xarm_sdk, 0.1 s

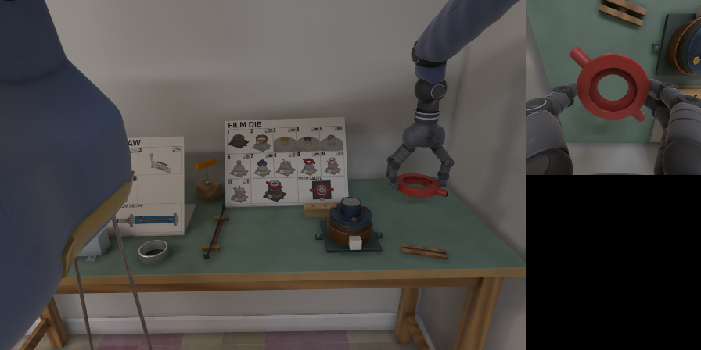R 730 -723 963, 0 -1 -100, -7 100 -1, 111, tips 0 -70 177, 15 64 178, -15 64 178. Base. Camera -254 -434 1410, 90 15 -41, 15 -99 -4
arm.set_servo_cartesian([730.0, -722.5, 962.8, -179.6, 0.1, -175.8])
arm.set_gripper_position(620)
arm.move_thumb(0.0, -69.6, 176.6)
arm.move_index(15.2, 64.2, 178.2)
arm.move_middle(-15.2, 64.0, 178.0)
base.move(0.0, 0.0, 0.0)

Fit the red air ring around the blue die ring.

arm.set_servo_cartesian([711.4, -685.1, 969.0, -180.1, -0.4, -166.8])
arm.set_gripper_position(537)
arm.move_thumb(0.0, -46.4, 176.8)
arm.move_index(15.2, 46.4, 178.3)
arm.move_middle(-15.2, 45.0, 178.0)
base.move(0.1, -0.1, 0.0)
